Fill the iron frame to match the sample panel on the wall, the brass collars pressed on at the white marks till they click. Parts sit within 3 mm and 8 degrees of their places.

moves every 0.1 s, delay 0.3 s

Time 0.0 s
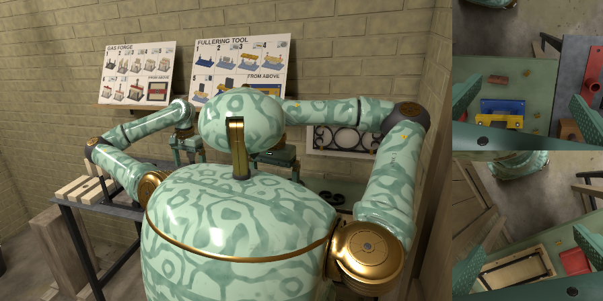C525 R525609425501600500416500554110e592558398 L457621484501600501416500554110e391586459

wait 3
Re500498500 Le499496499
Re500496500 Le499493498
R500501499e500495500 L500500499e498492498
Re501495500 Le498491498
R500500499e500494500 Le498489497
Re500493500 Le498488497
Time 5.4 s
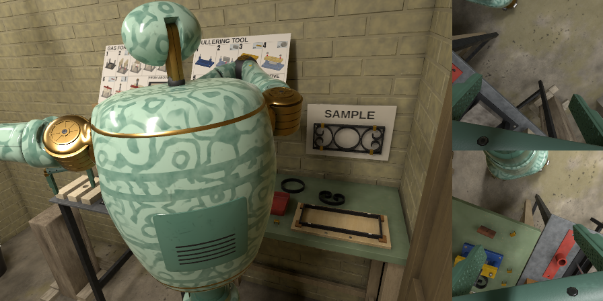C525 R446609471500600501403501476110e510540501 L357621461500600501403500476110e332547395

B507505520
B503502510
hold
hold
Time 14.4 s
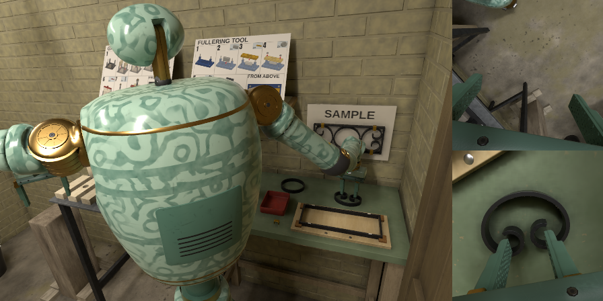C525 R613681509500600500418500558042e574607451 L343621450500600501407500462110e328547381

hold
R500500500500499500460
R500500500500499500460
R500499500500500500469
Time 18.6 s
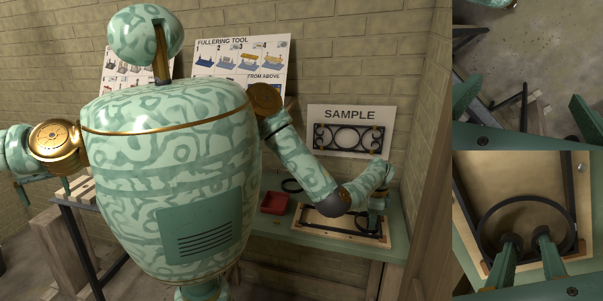C525 R614679459500600503536497593028e560613410 L343621450500600501407500462110e328547381

hold
R500500500
hold
R500499500
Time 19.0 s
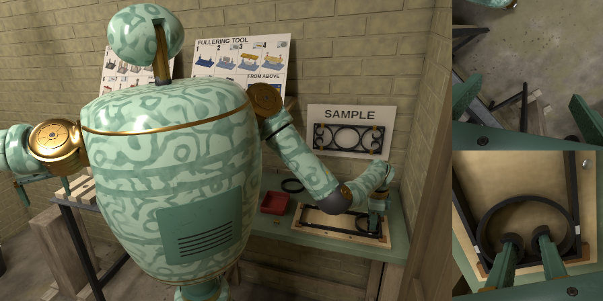C525 R614681459499600500536500593028e561613411 L343621450500600501407500462110e328547381

R500500500500500500510
R500499500500500500506
hold
hold
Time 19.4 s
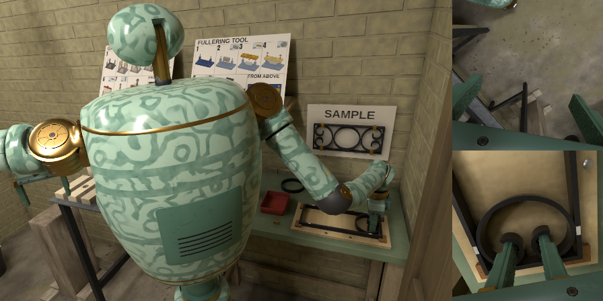C525 R614681459499600500536500593028e561613411 L343621450500600501407500462110e328547381

hold
hold
R500491499
R498482501
R492479509499496500500
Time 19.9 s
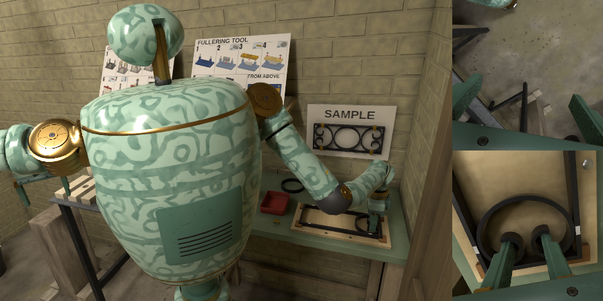C525 R614681459499600500536500593034e561613411 L343621450500600501407500462110e328547381

R484482519499490500500
R476489531500483500500
R469496539500476501497e499506512
R466499542500472501500e500507516
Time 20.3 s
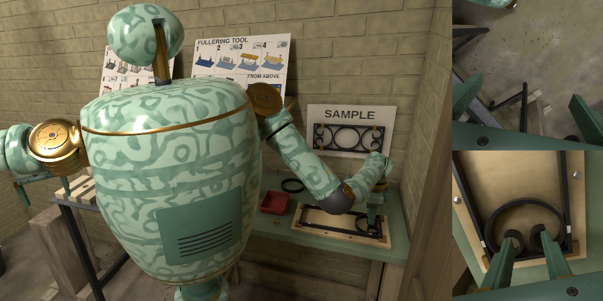C525 R611673463499600499529501596034e562612410 L343621449500600501407500462110e328547381

R466500542500470501500e503506518
R466501541500468501500e504505520
R467500540500467501497e505504522
R468500539500467501500
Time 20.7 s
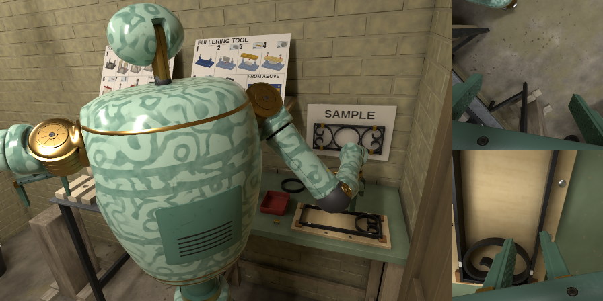C525 R598671478500600499495501600031e562613414 L343621450500600501407500462110e328546381

R469500538500467501500
R469500538500466501500
R469500538500467501500e502503530
R468500539500467501500e499503533
